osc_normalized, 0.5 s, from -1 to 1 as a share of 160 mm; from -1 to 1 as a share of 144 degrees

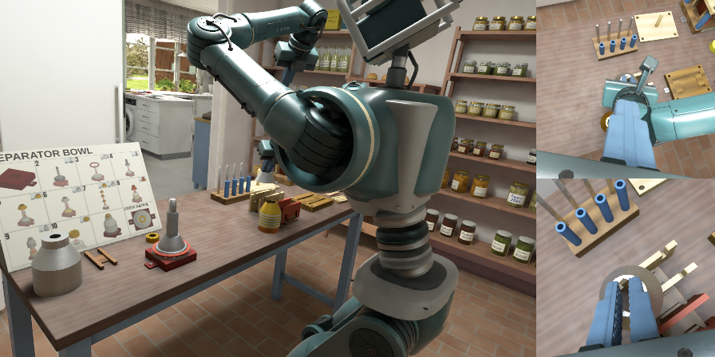R 473 -154 171, 52 -24 -82, -42 -91 0, 9. L 382 -84 453, 50 -26 -82, -48 -88 -1, 0. Base. Camera -256 727 470, 61 -74 -28, -75 -65 10

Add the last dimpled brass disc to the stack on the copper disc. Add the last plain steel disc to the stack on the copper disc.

[-0.232, 0.541, -0.103, 0.001, 0.001, -0.022, 0.80, -0.003, -0.002, 0.012, 0.000, 0.000, 0.000, 0.94, 0.000, 0.000, 0.000]
